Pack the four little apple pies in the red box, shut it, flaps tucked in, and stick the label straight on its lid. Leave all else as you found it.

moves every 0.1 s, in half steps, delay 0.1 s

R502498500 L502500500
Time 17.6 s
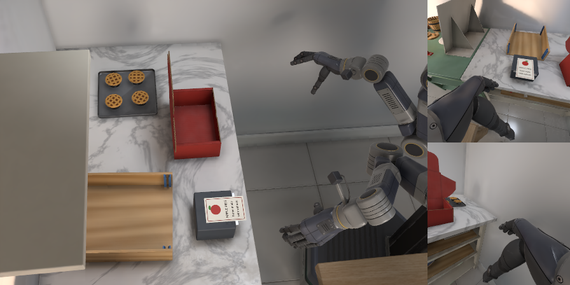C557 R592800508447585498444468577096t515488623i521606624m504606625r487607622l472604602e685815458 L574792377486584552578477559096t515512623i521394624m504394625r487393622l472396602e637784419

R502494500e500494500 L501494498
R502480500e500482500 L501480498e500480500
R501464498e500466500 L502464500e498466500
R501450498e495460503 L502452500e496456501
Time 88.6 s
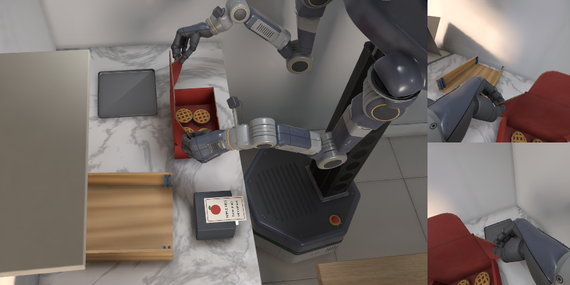C557 R490782505462565434413500549000t515540624i520554625m504553626r487551622l472550609e593800531 L498783434448565556573500568000t516462624i521449625m505449626r487453621l472451609e606799435

R528500471500538500500 L519500539500464500500m500506497r501501500
R525500467500536500500 L516500541502464500500
R522500462500534500500t500515495i500492497r500498499 L510500543502466500500
R518502461500532500500 L508502543500468500500
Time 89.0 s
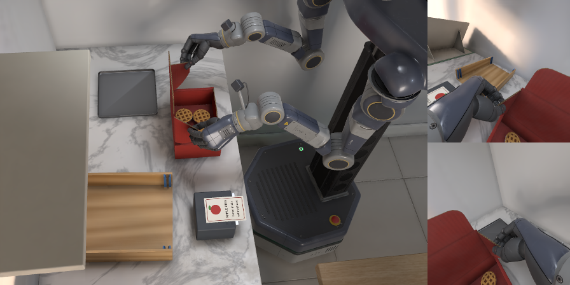C557 R495782499445565447430500571000t516541624i521556626m504552625r488548621l472550609e597799535 L501783441434564540552500586000t516462624i521447625m504450625r488454621l472451609e610799436

R518504461500528500500 L506504544500472500500
R520508464500522498500 L510508541500478500500
R527516475498512500500i499491497m500497499 L519516530500488500500t498487495m500503498
R534526488497502503500 L531526519502498501500
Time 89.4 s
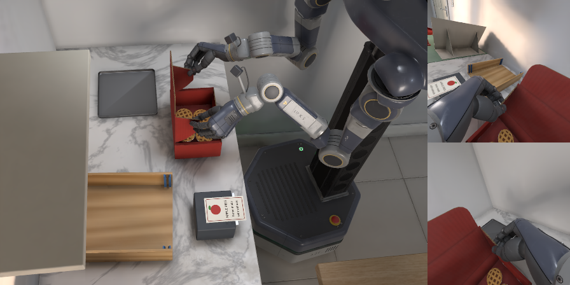C557 R499784494435563457444499583000t517541625i521557626m504553626r488547621l472550609e593799535 L505784447427563527535501594000t518463624i521446626m504450625r488454621l472451609e610799437

R537536493497498503500t497514495 L536536514503502505500
R536542496497496503500 L534542513503504505500
R530546497495494505500 L529546512503506505500
R525548500495492505500 L525546509505508505500
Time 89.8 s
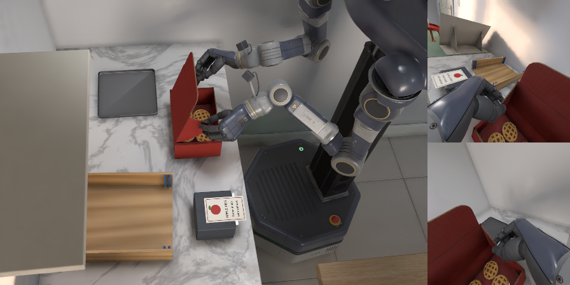C557 R506790495432558455444499583001t515540625i521558626m503553626r488547621l472550609e607796543 L511791448424559529536501593001t517463624i521445626m504450625r488454621l472451609e621800429

R519546504495486503500 L519544502505514505500
R512540507495482503500 L513538495503518505500
R507526503496486501500 L507524496503514503500
R501514498
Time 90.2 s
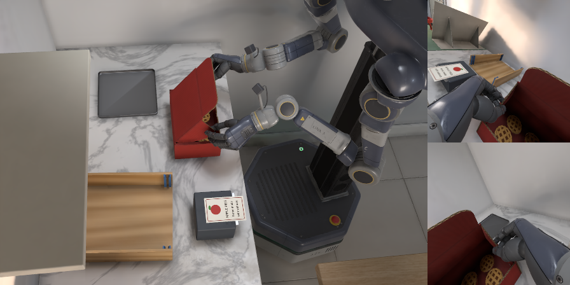C557 R509797496434554447437499578002t514539625i521558626m503554626r488547621l472550609e619790548 L515797447424554537544501590002t515464624i521445626m504449626r488454621l472451609e631798422

hold
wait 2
Rt501514495 Lt499493498i500505498m500503499
Rt501512496i500490497 Lt500501500i500501500m500501500
Lt500501500i500498500m500498500r500498500l500498500
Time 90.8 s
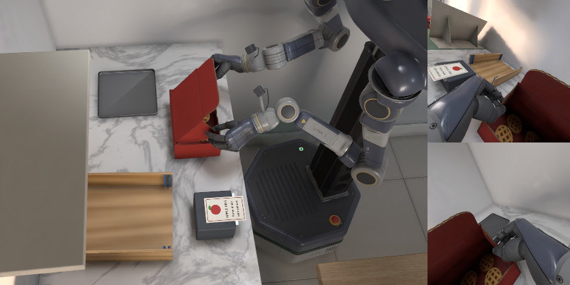C557 R509797496434554447437500578003t514539625i521558626m503554626r488547621l472550609e619790548 L514797447424554537544500590003t515465624i521445626m504449626r488454621l472451609e631798422

Rt501511496i499491497m501496498 L499504504t500502500i500497500m500496500r500497500l500497500
Rt500511496 Lt500503500i500496500m500495500r500495500l499496500
Ri499491497 Lt500508500i500492500m500488500r500492500l499488501
Lt500515500i500483499m500484500r500477500l500479500
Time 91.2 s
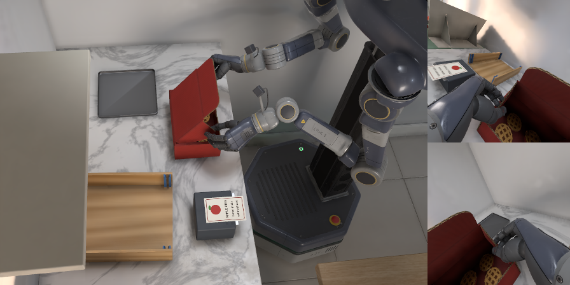C557 R509797496434554447437500578002t515539625i521558626m504554626r488547621l472550609e619790548 L514798447425554538545500589013t516469625i521439626m504443626r488449621l471446610e631798422

Rt500510497 Lt500521500i499475498m500476500r500473501l500473500
Lt499521500i499470496r500472501l500478500
Rm500497499 Lt499512500i500485499m500484500l500484500
Li500497501r499490499l502492500
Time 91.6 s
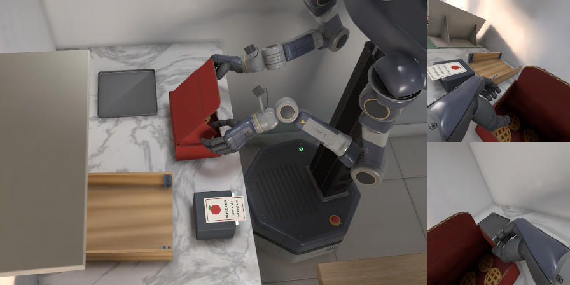C557 R509797496435554447437500578002t515539625i521557626m504554626r488547621l472550609e619790548 L514798447425555538545500589063t515492625i521409623m504419626r488417622l471416610e631798422

Li500505502l502495499
Li500504501
Ll500498499
Ll499498499
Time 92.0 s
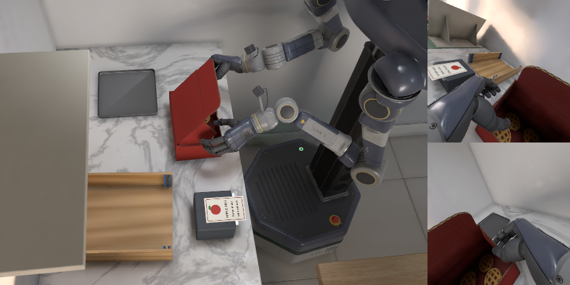C557 R509797496435554447437500577002t515539625i521557626m504554626r488547621l472550609e619790548 L514798447425555538545500589064t515493625i521414625m504414626r487413621l473414610e631798422

L502498500l499497499
L518498500l499497499
L546496504l500497499
L556488493
L545474471498500500500
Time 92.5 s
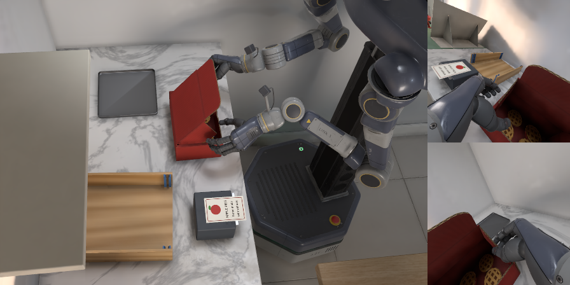C557 R509797496435554447437500577002t515539625i521557626m504554626r488547621l472550609e619790548 L522796447425555538545500589064t515493625i521414625m504414626r487413621l473415610e637796417

R501506498500502500500 L518456455491504504500
R501506498500506500500 L489436451479510507500
R501504498498510500500 L471422455472512511500
R501504498498512500500 L464418461470514511500
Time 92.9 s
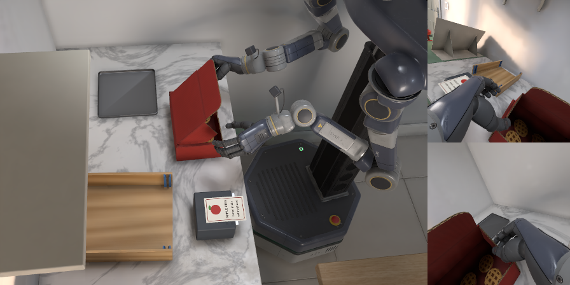C557 R509797496432553449440500580001t515539625i521557626m504554626r488547621l472550609e618791548 L521784437424556535550514586064t515493625i521414625m504414626r487413621l474415610e638796418

R501504498498514500500 L464424469470516513500
R501504498499514502500i499491497 L467432481471518515500
R501504498500510502500 L472438494475520516500
R502504500500504500500 L472446504477522516500
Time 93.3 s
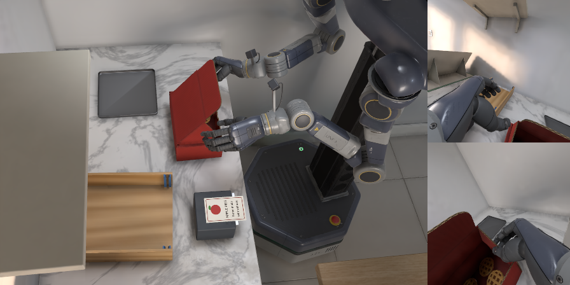C557 R509797496426551456448500586000t514540625i521556626m504554626r488547621l472550609e615793546 L513768433423554534558536573064t515493625i521414625m504414626r487413621l474415610e630799426

L475452514479524515500
L474458522479526517500
L475460526481526517500
L478464530481526517500
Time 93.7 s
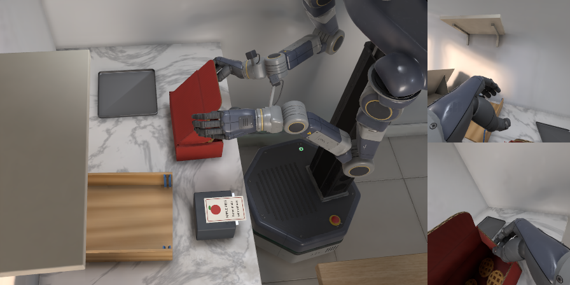C557 R509797496426551456449500586000t514540625i521556626m504554626r488547621l472550609e615793546 L507759437424551541565553555064t515493625i521414625m504414626r487413621l474415610e622800431

L480464536482528519500
L480468538484528518500
L482470539482528519500
L485472542480528519500e461496519
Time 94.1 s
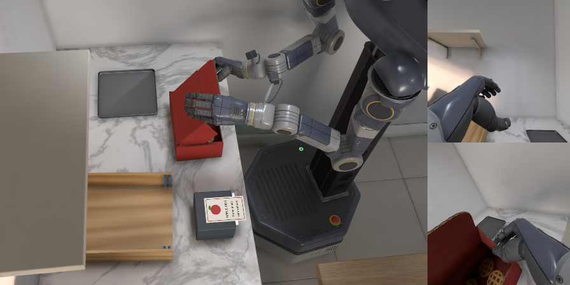C557 R509797496426551456449500586000t514540625i521556626m504554626r488547621l472550609e615793546 L503752446427546550566568533064t515493625i521414625m504414626r487413621l474415610e614800435

L490476545480526519500
L495480550480524521500
L502486553477522524500
L511494557475520524500
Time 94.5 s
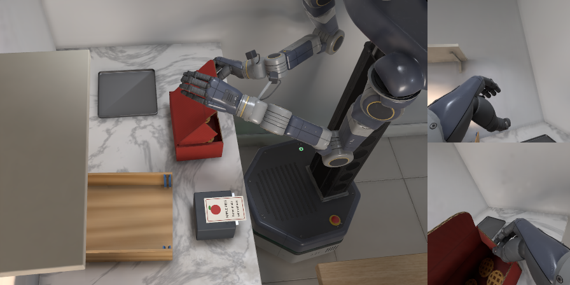C557 R509797496426551456449500586000t514540625i521556626m504553626r488547621l472550609e615793546 L501747457429543556558581509064t515493625i521414625m504414626r487413621l474415610e608799437

L521502563471518527500
L533514570469516532500
L536518567470512532500
L531516554475508526500
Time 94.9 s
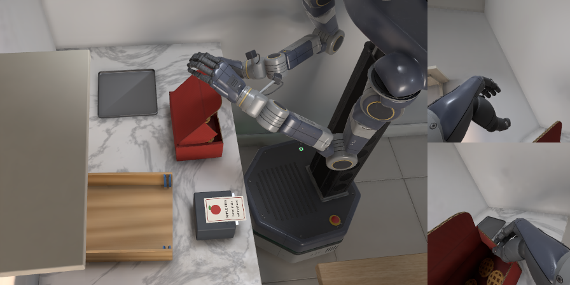C557 R509797496426551456449500586000t514540625i521556626m504553626r488547621l472550609e615793546 L507749471427540555538591485064t515493625i521414625m504414626r487413621l474415610e614800434

L521510536483506516500
L510504516
hold
hold
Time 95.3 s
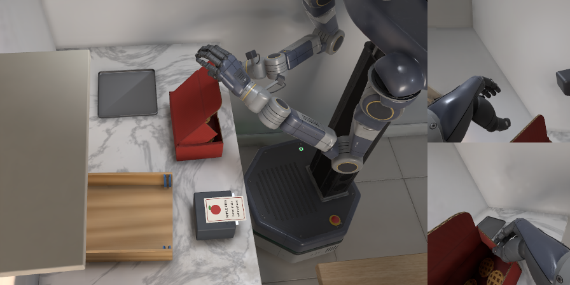C557 R509797496426551456449500586000t514540625i521556626m504553626r488547621l472550609e615793546 L510751475425538554531592478064t515493625i521414625m504414626r487413621l474415610e617800433

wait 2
L512518497
L521534495
L526536498
L528532504500500502500
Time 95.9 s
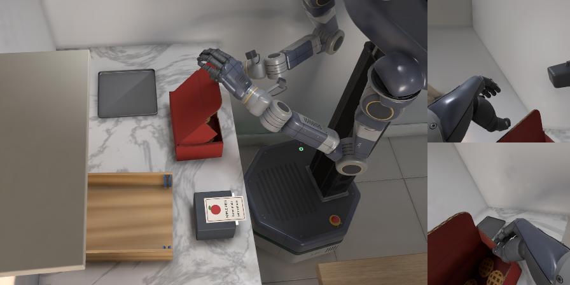C557 R509797496426551456449500586000t514540625i521556626m504553626r488547621l472550609e615793546 L512755475425538554531592478063t515492625i521414625m504414626r487413621l474415610e623800429

L524536505
L517540504t500503499
L511542504t500505499
L505542505498502499500t499507499
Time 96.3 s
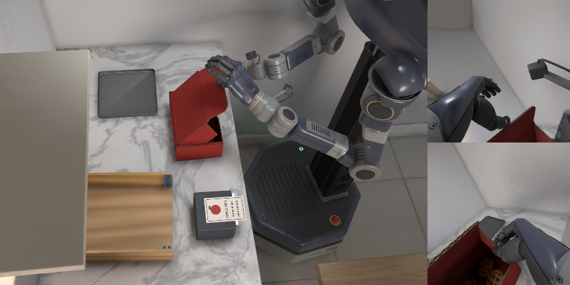C557 R509798496426551456449500586000t514539625i521556626m504554626r488547621l472550609e615793546 L518763475425538554531593478061t516489624i521414625m504414626r487413621l474415610e631799425

L498530509494506491500
L492518510488510484500t498505499
L490514511482512477500t498505500
Rt502509497 L488518509477510473500t499506500
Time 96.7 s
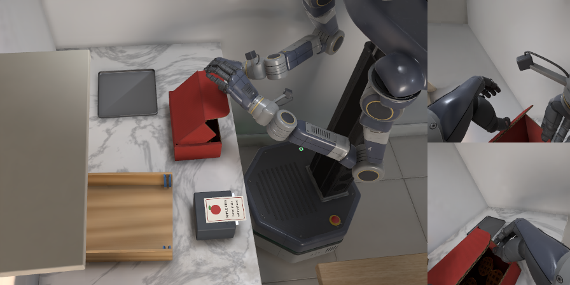C557 R509798496426551456449500586000t514539625i521556626m504554626r488547621l472550609e615793546 L517768477433550555539586468062t515491624i521414625m504414626r487413621l474415610e628799427

L486522510474506469500t499507500
L483524508474500467500
L483524506474490467500
L481522505474480467500t498507500
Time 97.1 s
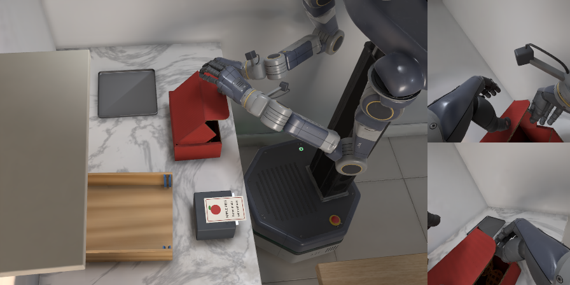C557 R509798496426551456449500586001t514539625i521556626m504553626r488547621l472550609e615793546 L514774478449574543558567453063t517491624i521414625m504414626r487413621l474414610e615800434

L480522503476472467500t497507500
L479524499478468466500l499497499e447488545
L481522496480466468500t497506500
Rt502507498i500494498m500498499 L482518494485466473500t497505500
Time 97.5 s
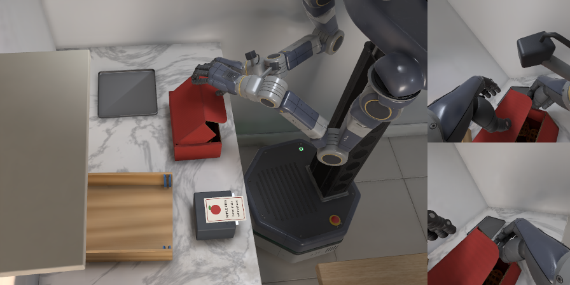C557 R509798496426551456449500586001t514539625i521555626m504553626r488547621l472550609e615793546 L510779478463591519582541460066t515495624i521414625m504414626r487413621l473415610e603797443

R502496500t501503500i500498500m500499500 L490510494490478484500l499497499
Rt500499500i500501500m500501500r500501500l500501500 Lt497501499
Rt500498500i500502500m500503500r500503500l500503500 Lt498499499l499497499
Rt500497499i500504499m500504499r500504500l500504500 L501500498500500502500t498498499
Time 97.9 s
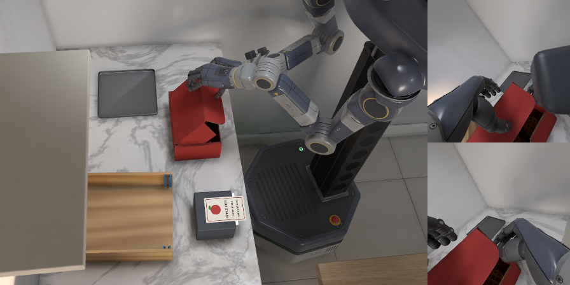C557 R508798496426551456449500586003t514537625i521556626m504554626r488548621l472550609e615793546 L509781477469594512588533467069t514498624i521414625m504414626r487413621l473415610e599796446

Rt500496500i500505500m500505500r500505500l500505500 Lt498497500l500497499
Rt500490500i500511500m500512500r500517501l499516500 Lt499496500l500497499
Rt501484500i500516500m500518500r500520501l501519500 Lt499496501
Ri500512499m500514499r500516500l501515500 Lt499495501
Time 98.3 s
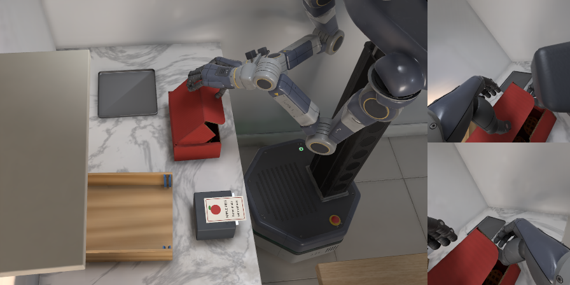C557 R509797496427551456448500586019t514530625i521565626m504563626r488560622l471562609e615793546 L509781477469594512588533467068t514496624i521414625m504414626r487413621l474415610e600796446

Rr500511500l500511500 Lt500495501
Ri500502500m500502500l500506500
Lt500496500
Lt501496500
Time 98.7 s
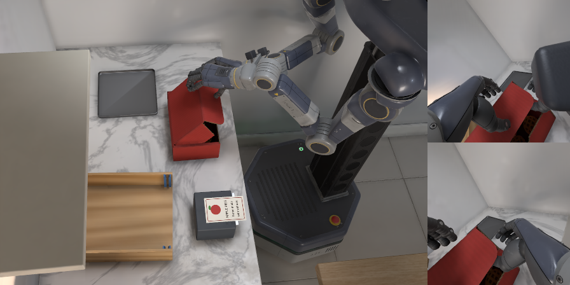C557 R509797496427551456448500586041t515519625i521575625m504574625r488574622l472576609e615793546 L509781477469594512588533467065t514494625i521414625m504414626r487413621l474415610e600796446

hold
hold
R502498501
R507498503
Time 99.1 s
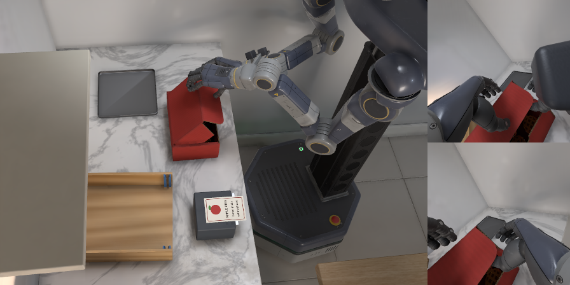C557 R509797496427551456448500586041t515519625i521575625m504574625r488575622l472576609e615793546 L509781477469594512588533467064t514492625i521414625m504414626r487413621l474415610e600796446

R526496506 Lt501498500
R546494512
R543488527 Lt502498500
R525482537502500500500
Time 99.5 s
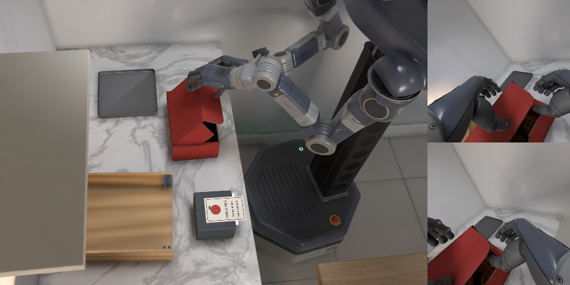C557 R516796500427552456448500586041t515519625i521575625m504574625r488575622l472576609e622788551 L509781477469594512588534467064t514492624i521414625m504414626r487413621l474415610e600796446

R482484535510496498500
R440490526518490496500
R412496519523488494500 L500502500
R402500513527488494500
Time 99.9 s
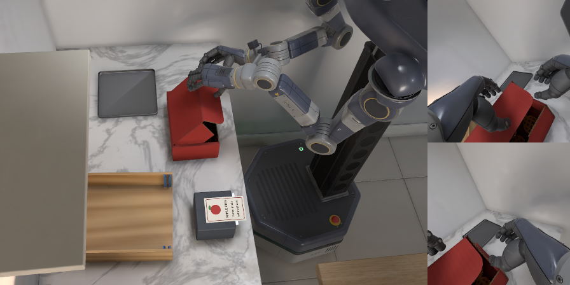C557 R503794506432560459442490581041t515519625i521575625m504574625r488575622l472576609e618791547 L509781477469594512588534467063t515492624i521414625m504414626r487413621l474415610e600796446

R400500511527488494500
R400500511525486494500
R404498510519480495500 Lt501499500
R413498504516474496500
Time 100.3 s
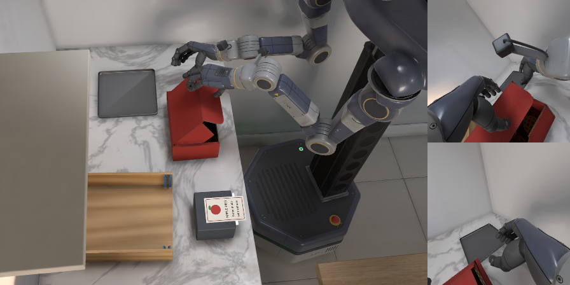C557 R484795508439569461433481572041t515519625i521575625m504574625r488575622l472576609e600799536 L509781477469594512588534467064t515492624i521414625m504414626r487413621l474415610e600796446

R435506485507468494500
R456516461500462492500
R469522446497458488500
R475528438497456488500
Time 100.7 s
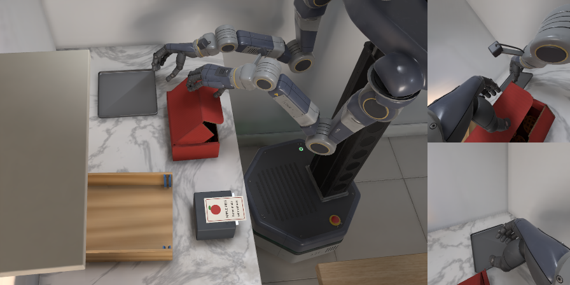C557 R473798501456573448415485551041t515519625i521575625m504574625r488575622l472576609e587800530 L509781477469594512588534467064t515492624i521414625m504414626r487413621l474415610e600796446

R478530433497454488500
R480532431497454486500 Lt501500500
R479532429497454486500
R482532430497458486500
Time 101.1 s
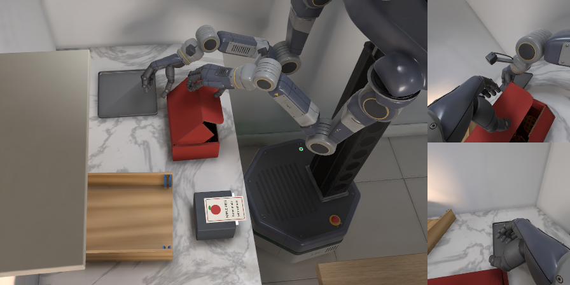C557 R468806483487574435401496515041t515519625i521575625m504574625r488575622l472576609e575799527 L509781477469594512588534467064t515492624i521414625m504414626r487413621l474415610e600796446

R498528441498468490500
R514524456499480494500
R515514476
R506504492
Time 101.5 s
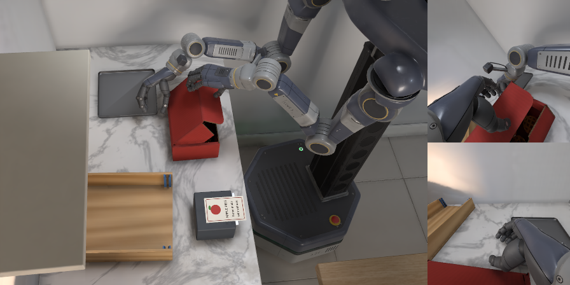C557 R470810476498574433400500503041t515519625i521575625m504574625r488575622l472576609e570798525 L509781477469594512588534467064t515493624i521414625m504414626r487413621l474415610e600796446

hold
hold
L500506498501502506500
R502498501500502500500 L498510499504502509500
L495514497504502509500
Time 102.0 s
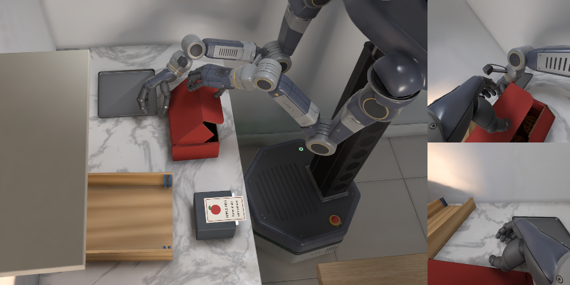C557 R470810476498574433400500503041t515519625i521575625m504574625r488575622l472576609e570798525 L509781477467593513587536466065t515493624i521414625m504414626r487413621l474415610e602797445

L495514497504500509500t500494500i500504500m500504499r500505500l499498499
L497522495505500513500i500505500m500505499l499499499
L499530494506500517500i500505500m500505500r500505500l499499499
Rt500500499 L497532495i500501500m500501500l499501499
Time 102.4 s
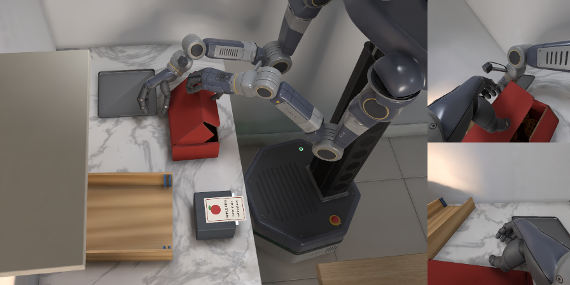C557 R470810476498574433400500504040t515519625i521575625m504574625r488575622l472576609e570798525 L507785476459590516584544467058t515490624i521418625m504418625r487417621l474417611e609799439

L495532495t500492500i500504500m500502500l499500498
L493528496500500502500t500491500i500505500r500505500l499503498
L493526497i500504500
Rt499498500 L500528498i500505500m500502500r500506500l499503499
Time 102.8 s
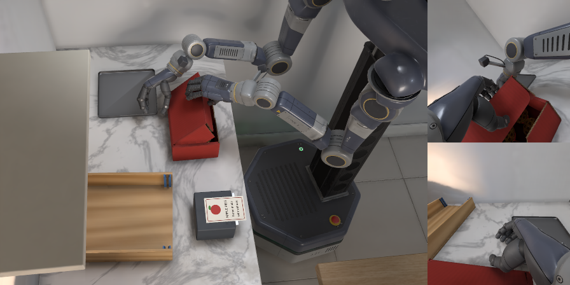C557 R470810476498574433400500504039t515520624i521575625m504574625r488575622l472576609e570798525 L506791476456588517582547468050t515485624i521419625m504420625r487422621l473421609e612799437

L506530499t500496500l500503500
L509528502t500499500i500503500
Rt499498501 L511528502t499500500
L513528501501500504500i500502500
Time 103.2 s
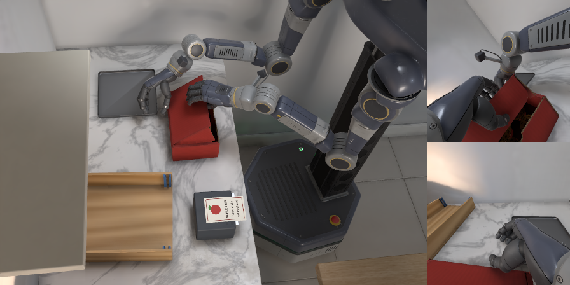C557 R470810476498574433400500504039t515520624i521575625m504574625r488575622l472576609e570798525 L507796476456588517582547468050t516485625i521420625m504422625r487425621l473424609e615800434

Rt499498501 L515526501502500508500m500499500
Rt499498500 L510516500501500506500t499498500
L504508499500500502500
Lt498498500
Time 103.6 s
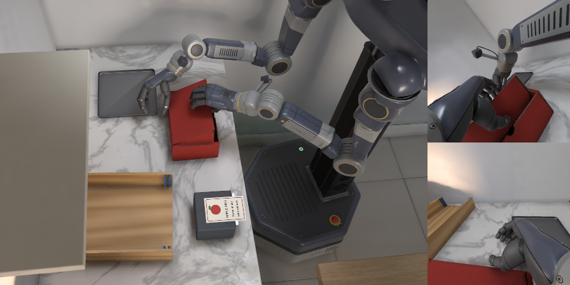C557 R470810476498574433400500504040t515519625i521575625m504574625r488575622l472576609e570798525 L509799476452586519580552469053t516487625i521418625m504420625r487425621l473424609e620800431

hold
Li501503500
hold
Lt498495499i500504500m500501500
Lt498494499i500505500
Lt498496500i500504500
L504502499496500491500t499499500i500501500
L506504499492500481500t500501500i500499500m500499500r500499500l500499500
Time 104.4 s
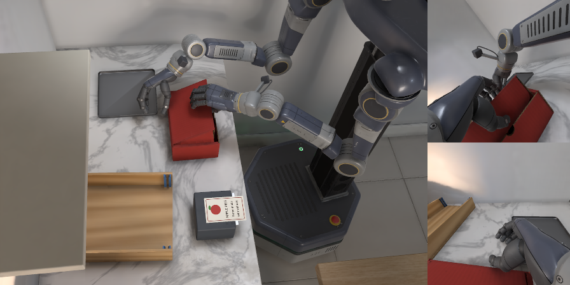C557 R470810476498574433400500504040t515519625i521575625m504574625r488575622l472576609e570798525 L509799476453586519580551469053t516487625i521418625m504421625r487425621l473424609e619800431

L506506499491502480500t500503500i500498500m500497500r500497500l500497500
L508510498493502481500t499503500i500497500m500497500r500496500l500496500
L510514498494500485500t499503500i500496500m500496500r500495500l500495500
L512520499495500489500t499509500i500490500m500489500r500484500l500488499
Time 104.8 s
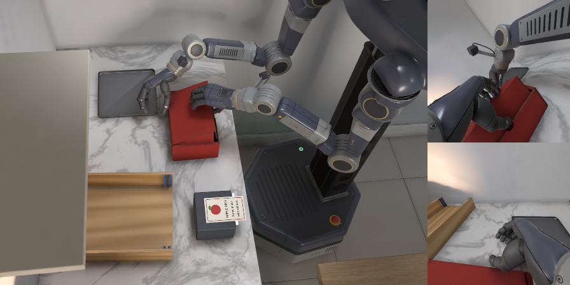C557 R470810476498574433400500504041t515519625i521575625m504574625r488575622l472576609e570798525 L511801475465593514586537466062t516491625i521413625m504415625r487421621l473420609e615800435

L514528499496500491500t499508500i500491500m500489500l500489499
L514534499496500493500t499505500i500492500m500491500
L510534500m500495500
L506530501i500499500m500498500l500497499
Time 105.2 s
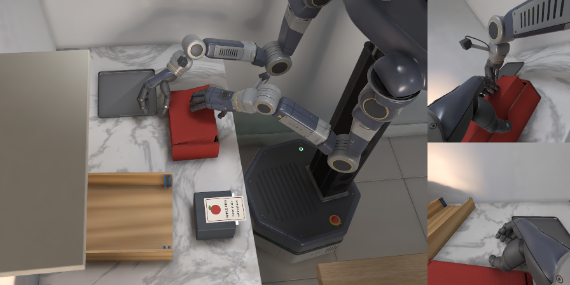C557 R470810476498574433400500504041t515519624i521575625m504574625r488575622l472576609e570798525 L513806475469594512588533466081t515499625i521402625m504403625r487407621l472409608e617800433

L504524499i500501500m500501500
L502520500i500502500
Rt498498499 L502512500i500503500m500504501
Li500503500m500504501
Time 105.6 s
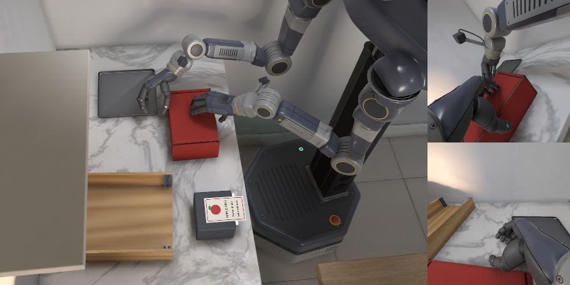C557 R470810476498574433400500504041t515519624i521575625m504574625r488575622l472576609e570798525 L513810475469594512588533466081t515499625i521403625m504403624r487407621l472406608e618800432

Li500503500m500505501
Lm500506501
Lm500507501
Rt498497501 Lm500508501
Lm500509501
hold
L504504499m500510500
L504492499i500501500m500510500
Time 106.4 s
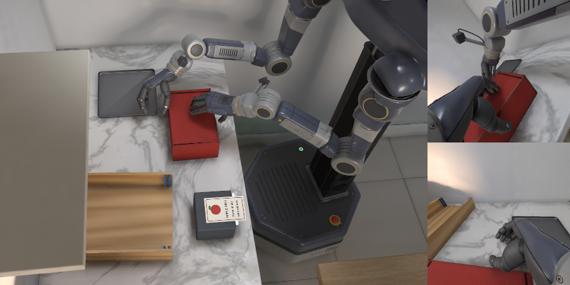C557 R470810476498574433400500504041t515519625i521575625m504574625r488575622l472576609e570798525 L513809475468594512588534466078t515499625i521407625m504404626r487407621l472406608e618800432

L505476495t500497500i500505500m500507500r500505500l500508502
L510462473t500489500i500513500m500508500r500513500l500516502
Rt499499500 L516456447i500513501m500512500r500513500l500515501
L523460425502502501500t500490500i500513500m500512500r500512500l500511500
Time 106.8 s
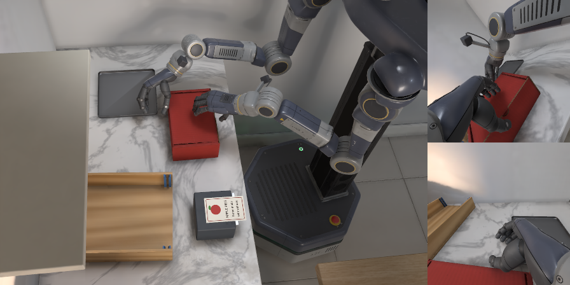C557 R470810476498574433400500504041t515519625i521575625m504574625r488575622l472576609e570798525 L516802467469594512588533465055t515489625i521419626m504420626r487419621l472422609e618800432

L527464414t500491500i500512500m500512500r500512500l500503500
L530472409503498503500t500490500i500505500m500506500r500505500l500505500
L532476408501496506500t500490500i500505500m500506500r500505500
L536482407502494508500t500499499m500502499r500503500
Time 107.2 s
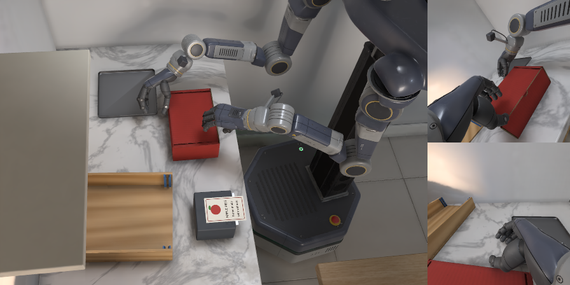C557 R470810476498574433400500504041t515519625i521575625m504574625r488575622l472576609e570798525 L521796449467593513587536467037t515479625i521427626m504428626r487427621l472427609e625800429

L536486407502492510500t500495499i500507499m500504499
Rt499500500 L538490407503488514500t500499500i500501500m500501500
L540496408504484516500t500494499i500502499m500501500e572484483
L542498410504480516500t500499500i500499500m500499500e578478484
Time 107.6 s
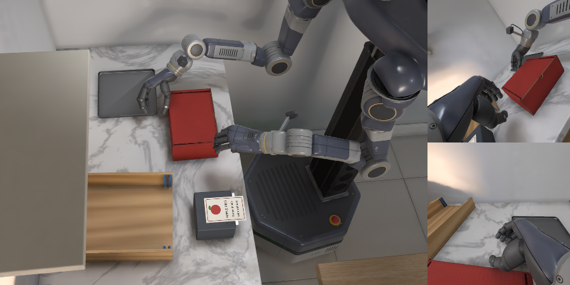C557 R470810476498574433400500504041t515519625i521575625m504574625r488575622l472576609e570798525 L528794429457589512586545475030t515476624i521431625m504431625r487430621l472428609e638797427

Rt500499500 L545498411503478514500e576472492
L547498413501476514500
L550500416501474514500
L553502418501472514500
